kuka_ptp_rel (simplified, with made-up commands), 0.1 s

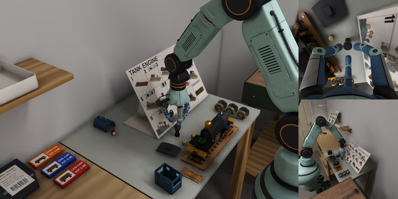R joints 30 18 117 8 37 32, 350 -211 77, 0 0 -100, 38 -93 0, 33, tips 0 -24 146, 21 12 147, -21 12 147. Torso joints 243. Base. Camera 191 708 744, 24 -82 -52, -96 -26 -3

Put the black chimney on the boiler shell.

PTP_REL {A1 0.01, A2 0.48, A3 0.12, A4 0.11, A5 -0.58, A6 -0.15}
GRIP(33.5)
SET_thumb({thumb_x 0.0, thumb_y -1.0, thumb_z 0.0})
SET_index({index_x 0.8, index_y 1.0, index_z -0.2})
SET_middle({middle_x -1.0, middle_y 0.6, middle_z 0.0})
